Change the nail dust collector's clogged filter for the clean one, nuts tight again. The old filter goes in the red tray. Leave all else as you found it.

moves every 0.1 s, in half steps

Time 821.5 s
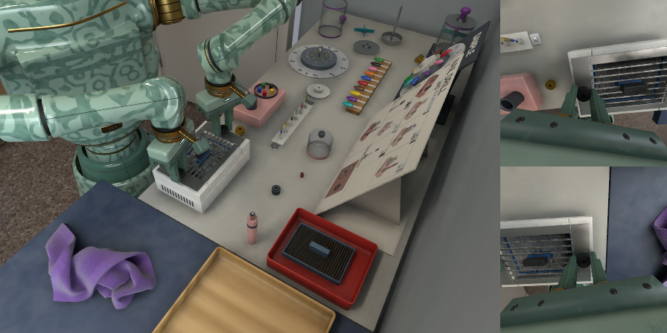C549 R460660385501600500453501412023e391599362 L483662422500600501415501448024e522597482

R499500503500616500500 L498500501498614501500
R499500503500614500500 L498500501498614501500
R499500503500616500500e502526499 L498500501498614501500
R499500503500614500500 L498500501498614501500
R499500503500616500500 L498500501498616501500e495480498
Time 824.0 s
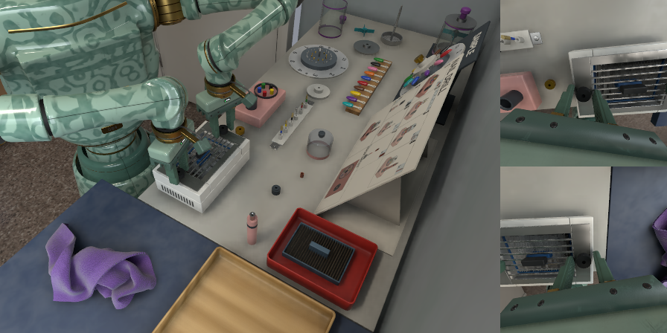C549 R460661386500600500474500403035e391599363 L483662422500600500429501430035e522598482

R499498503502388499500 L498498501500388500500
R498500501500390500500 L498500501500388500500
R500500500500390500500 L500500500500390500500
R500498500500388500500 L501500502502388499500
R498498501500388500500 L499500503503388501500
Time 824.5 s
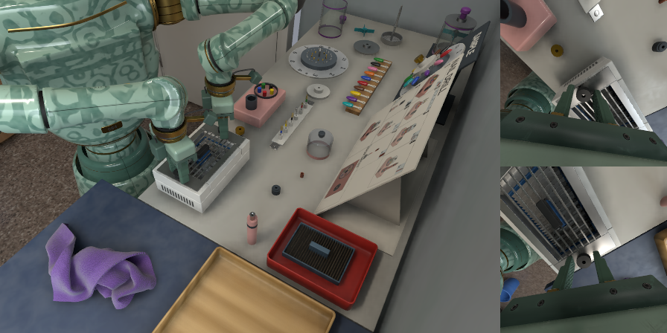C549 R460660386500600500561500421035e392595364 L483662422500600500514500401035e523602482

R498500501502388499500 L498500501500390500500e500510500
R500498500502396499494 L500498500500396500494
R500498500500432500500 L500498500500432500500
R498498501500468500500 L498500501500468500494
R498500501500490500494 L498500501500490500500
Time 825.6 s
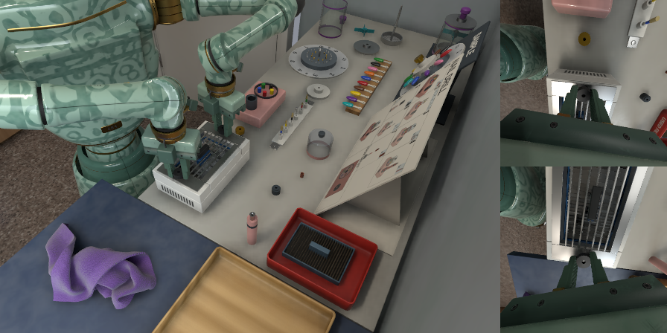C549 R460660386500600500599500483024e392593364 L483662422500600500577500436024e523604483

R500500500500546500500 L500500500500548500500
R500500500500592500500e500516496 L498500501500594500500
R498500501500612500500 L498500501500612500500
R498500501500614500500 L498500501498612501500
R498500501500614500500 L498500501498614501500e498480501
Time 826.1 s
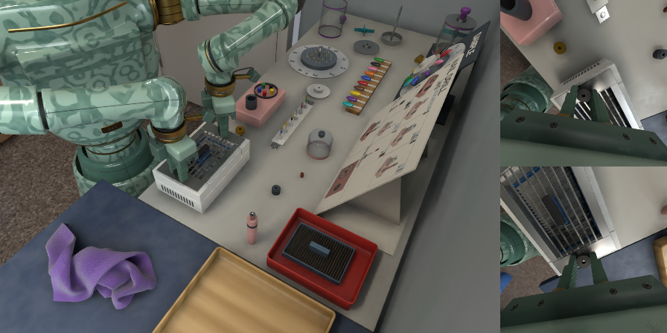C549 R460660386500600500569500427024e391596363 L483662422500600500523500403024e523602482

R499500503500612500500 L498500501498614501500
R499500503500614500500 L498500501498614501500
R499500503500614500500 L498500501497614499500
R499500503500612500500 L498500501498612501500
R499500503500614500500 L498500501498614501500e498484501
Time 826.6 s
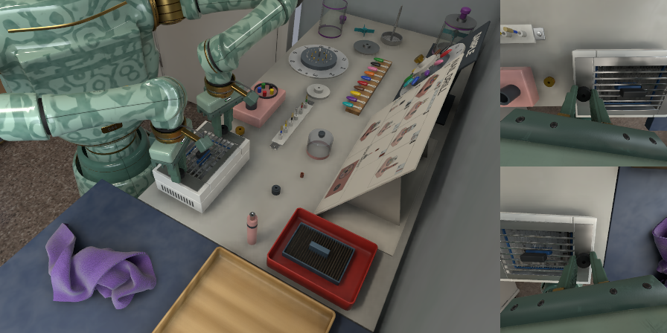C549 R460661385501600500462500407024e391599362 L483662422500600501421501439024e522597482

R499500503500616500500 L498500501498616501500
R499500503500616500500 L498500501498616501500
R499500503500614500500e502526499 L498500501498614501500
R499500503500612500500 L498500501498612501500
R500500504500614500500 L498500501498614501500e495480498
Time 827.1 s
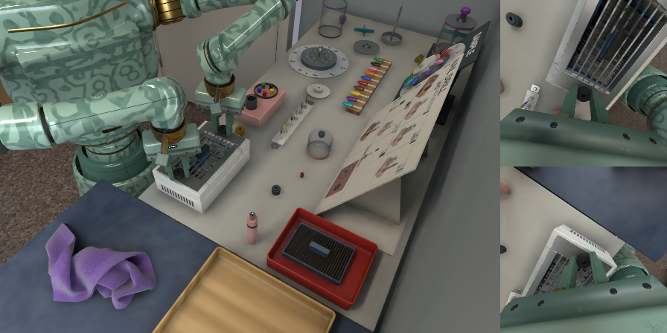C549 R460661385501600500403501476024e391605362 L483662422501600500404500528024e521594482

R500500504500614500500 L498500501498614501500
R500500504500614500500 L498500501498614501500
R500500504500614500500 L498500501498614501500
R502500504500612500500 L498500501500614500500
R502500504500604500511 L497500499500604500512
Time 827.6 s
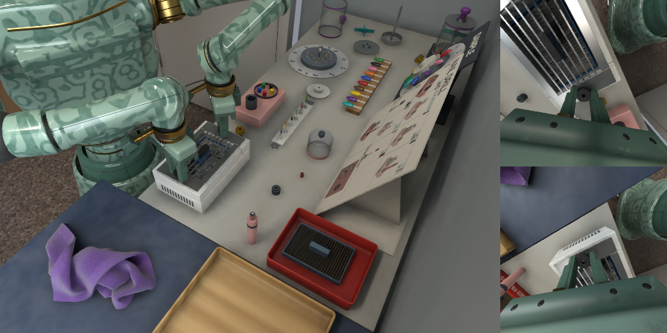C549 R460661385500600500432500573023e391610362 L483662422500600500477500597023e521590481

R502500504502560499500 L497500499498560501500
R501500502502506499500 L498500501500508500500
R498500501500450500500 L500498500500452500500
R498498501500410500500 L500498500500410500500e500502500
R500498500500392500500e498484496 L501500502500392500500
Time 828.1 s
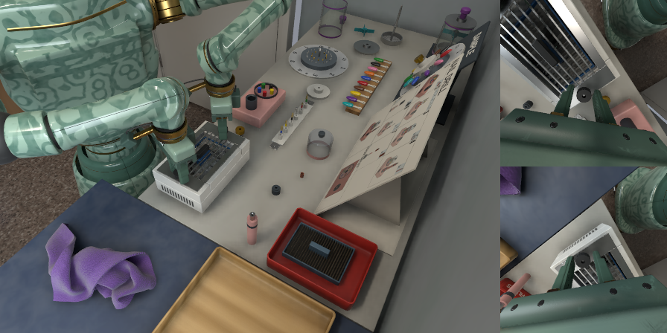C549 R460661386500600500441500581034e391609362 L483663422500600500490500600036e521590481

R498498501500388500500 L499500503500388500500
R498500501500390500500 L500500500503388501500
R500498500502388499500 L500498500502388499500
R500498500502388499500 L498498501500388500500
R500498500500388500500 L498498501500388500500e501508502
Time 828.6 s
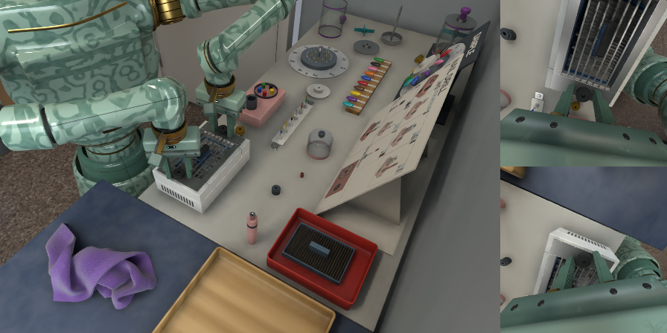C549 R460661386500600500402500482034e391604362 L483663422500600500406500534036e521594482

R499498503500388500500 L501500502500388500500
R499498503500388500500 L501498502502388499500
R498500501502388499500 L499500503502386499500
R499500498502388499500 L499500498500388500500
R499498498500388500500e500490500 L500500500500388500500
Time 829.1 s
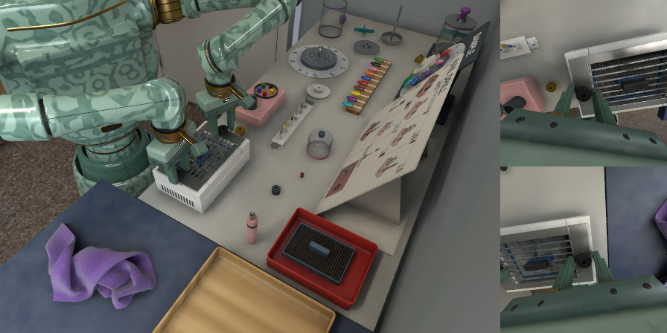C549 R460661386500600501464501407034e391599363 L483663422500600500422500437036e522598482

R499498503500388500500 L499498503502388499500e502510499
R499500503500388500500 L499498503502388499500
R500498500500388500500 L498498501500390500500
R500498500502390499500 L498500501500388500500
R500498500502390499500 L500500500502390499500
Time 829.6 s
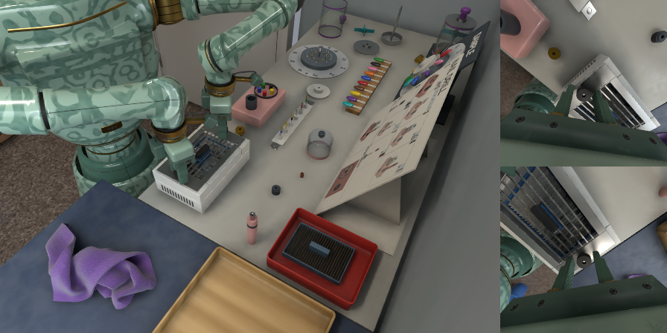C549 R460661386500600500553500415034e392595364 L483663422500600500503500400036e523602483

R497500499500388500500 L500500500502388499500e501510497
R498498501500396500494 L498500501500396500494
R500498500500430500500 L499498503500430500500
R501498502500470500500 L500498500500470500494
R498500501500492500494 L500500500500492500500
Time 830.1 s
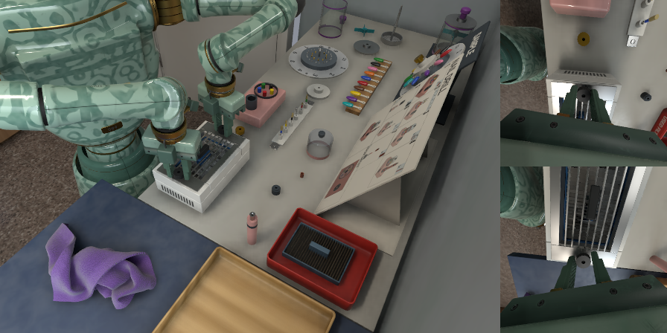C549 R460661386500600500598500482028e392593364 L483663422500600500576500436024e523604482

L500500500500498500494
R500500500500500500494
L500500500500500500494
R500500500500500500494
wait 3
R498500501500548500500 L500500500500548500500
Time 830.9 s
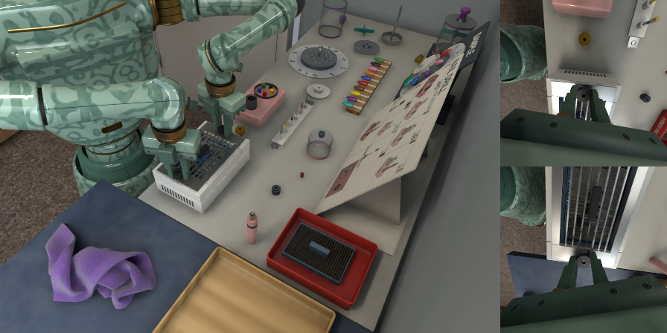C549 R460661386500600500599500483024e392593364 L483663422500600500577500436024e523604482

R498500501500594500500 L500500500500594500500
R498500501500614500500 L500500500500614500500
R498500501500614500500 L498500501498614501500e497480499
R498500501500614500500 L498500501498612501500
R498500501500614500500 L498500501498614501500
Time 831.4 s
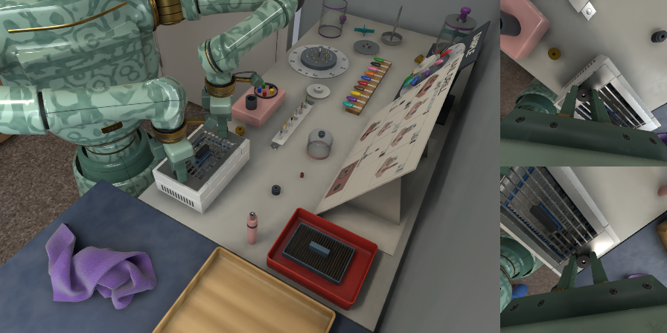C549 R460661386500600500543500410024e392596363 L483663422500600501492501400024e522600482

R498500501500614500500e500522496 L498500501498614501500
R499500503500614500500 L498500501498614501500
R499500503500614500500 L498500501498614501500
R499500503500612500500 L498500501498614501500e499484503
R499500503500614500500 L498500501498616501500
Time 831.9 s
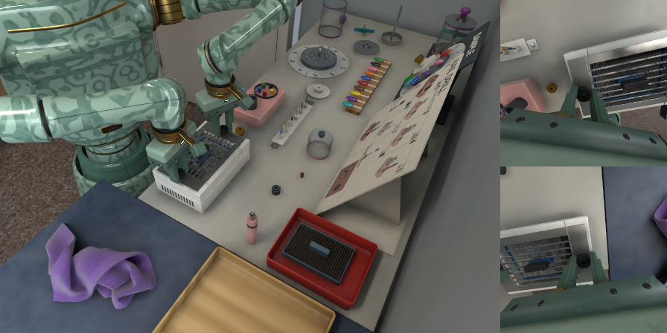C549 R460661385500600500444500417024e391600362 L483663422500600501410501457024e522596482

R499500503500614500500 L498500501498614501500
R499500503500614500500 L498500501498614501500e499486503
R500500504500614500500 L498500501498614501500
R500500504500614500500 L498500501498612501500
R500500504500614500500 L498500501498614501500e495482498
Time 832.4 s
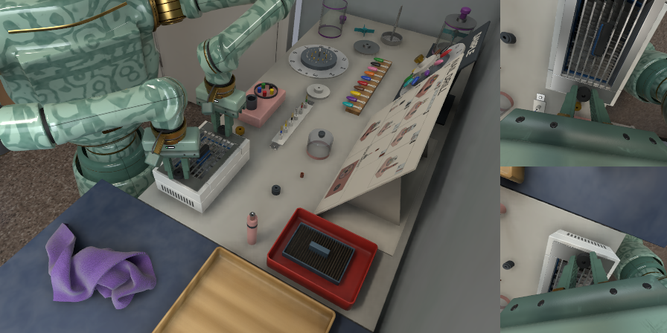C549 R460661385500600500400500508024e391605362 L483663422500600500417500556024e521593482

R501500502500614500500e501528502 L498500501498616501500
R501500502500616500500 L498500501500618500500
R499500503500616500500 L498500501500616500504
R499500503500610500504 L500500500500608500500
R499500503500568500500 L500500500500568500500
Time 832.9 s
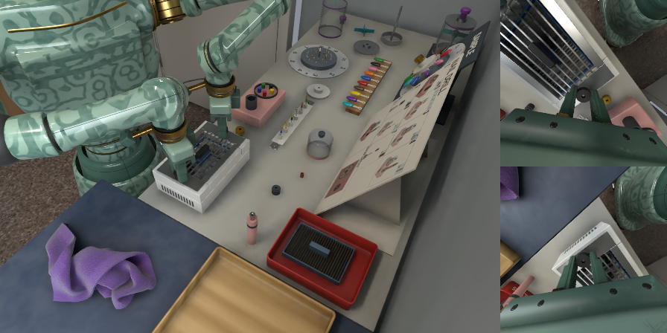C549 R460661385500600500447500585024e391611362 L483663422500600500496500600025e520589481

L500500500500528500500
hold
R496500502501502502500 L500498500498500501504
R496500502501502502504
hold
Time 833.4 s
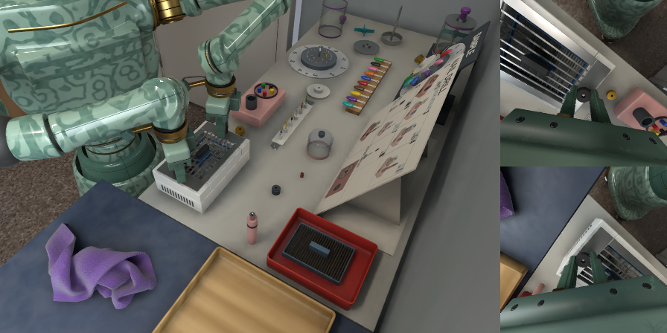C549 R460661385500600500466500594024e392612362 L483663422499600500518500598024e520589481

R496500502500500500500
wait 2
R496500502500502500490 L499498498499502498490
R496500502500506500500 L499498498499504498500
R497500503501508502500 L499498498499506498500
R497500503501508502500 L500498500500508500500e499494498
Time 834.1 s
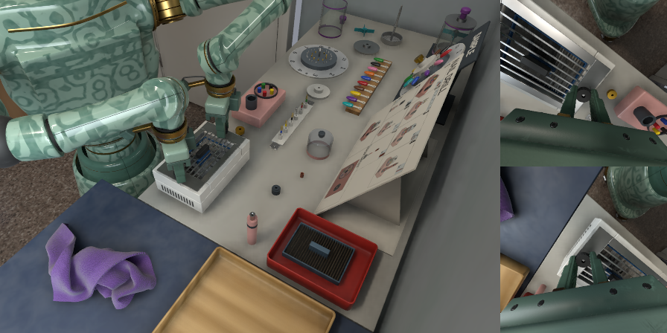C549 R460661385500600500469500595023e391612362 L483663422500600501520499598023e520589481

Le499494498
hold
hold
R498498501500500500500
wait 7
R498498501500500500517 L497498499499500498517
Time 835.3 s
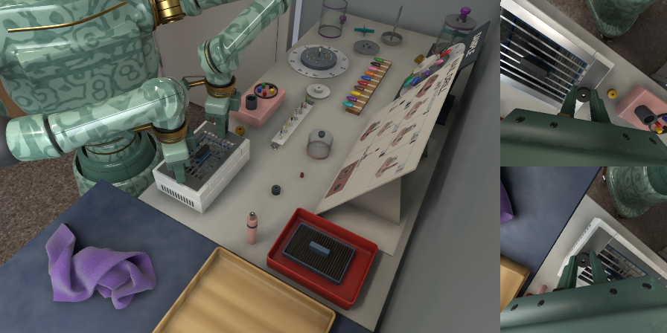C549 R460661385500600500470500595023e391612362 L483663422500600501522499598023e520588481

hold
R499500503
hold
L501500502
R498498501 L501498502
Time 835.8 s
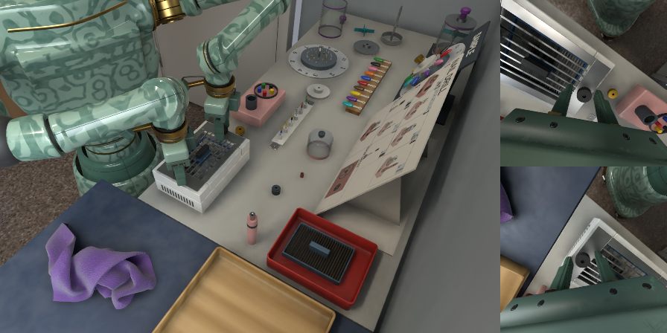C549 R460661386500600500470500595040e392612362 L483663422501600500522499598040e520588481

R498492501 L498492501
R500472500499498498500 L498470501498496501500
R501450497495492493500 L502446504497486499500
R500434494485470480500 L509426511494458496500
R495430487476450469500 L517420521488434492500
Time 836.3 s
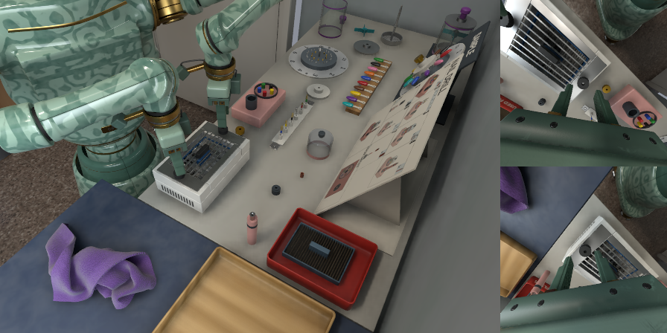C549 R460650385511599494457510590040e389607361 L484650423503600497501503600040e520585485

R476432469468444466500 L534424540486426493500
R459438454465444467500 L548434553487428495500
R452446448462444471500 L548448553488436496500
R450452449459448474500 L541460546488446496500
R455458456461458479500 L529472533492462497500
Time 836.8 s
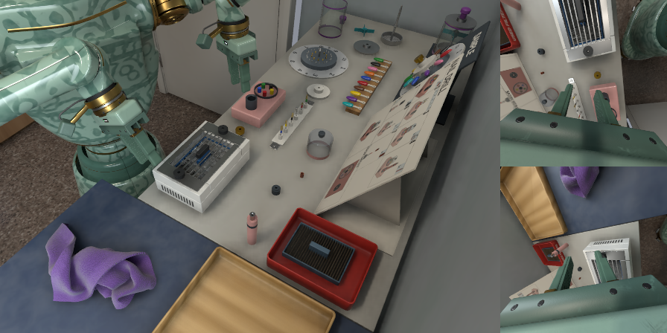C549 R450635372545585475430552549040e366600349 L495636435511599487447517583040e518588507

R464466465467468483500 L520482522496476500500
R474476474474476489500 L511490511
R484484483482486494500
R492492492492494497500 L500500500501500497500
hold
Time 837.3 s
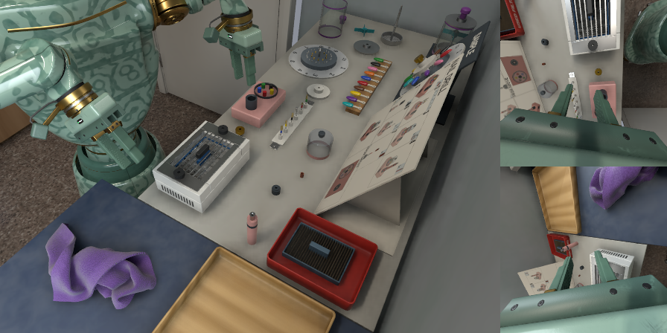C549 R445630367556577469428564527040e353599346 L497634437512598487441518578040e518590511

hold
hold
hold
hold
hold
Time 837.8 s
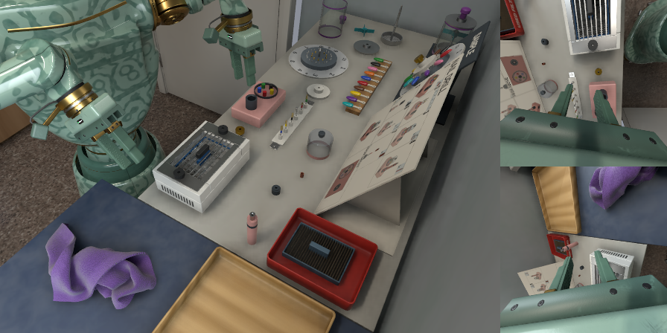C549 R445630367556577469428564528040e353599346 L497634437513598487441518579040e518590510

hold
hold
hold
hold
hold
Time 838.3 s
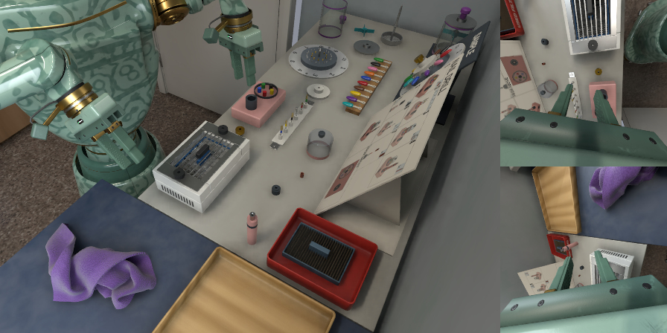C549 R445630367556577469428564528040e353599346 L497634437513598487441518579040e518590510

done
